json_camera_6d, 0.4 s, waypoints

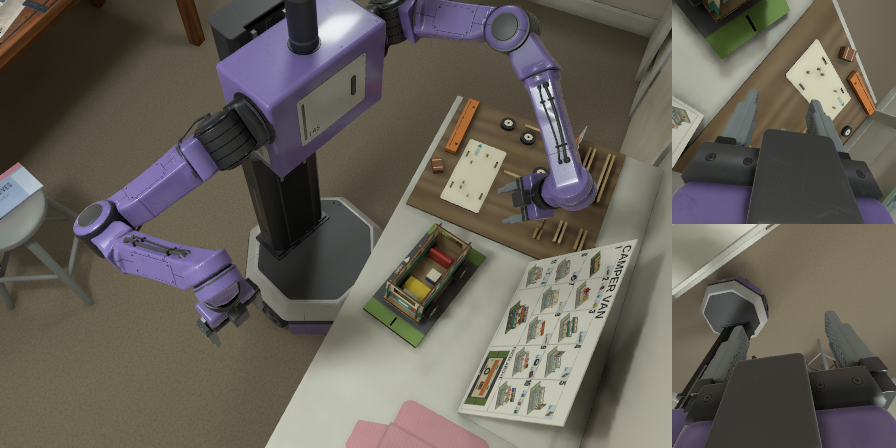R -192 185 1128, 3 49 87, -71 62 -33, 94. L 392 -43 1341, -32 14 93, -12 -99 11, 60. Base. Camera 1298, -3 -49 -87
{"right": {"position": [-0.192, 0.185, 1.128], "rotation": [0.701, 0.611, -0.367, -0.712, 0.621, -0.328], "gripper": 0.094}, "left": {"position": [0.392, -0.043, 1.341], "rotation": [-0.938, 0.078, -0.337, -0.121, -0.986, 0.110], "gripper": 0.060}, "base": [0.000, 0.000, 0.000]}

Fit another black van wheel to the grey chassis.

{"right": {"position": [-0.192, 0.185, 1.128], "rotation": [0.701, 0.611, -0.367, -0.712, 0.620, -0.329], "gripper": 0.094}, "left": {"position": [0.424, -0.143, 1.416], "rotation": [-0.703, 0.692, -0.161, -0.652, -0.719, -0.242], "gripper": 0.060}, "base": [0.000, 0.000, 0.000]}
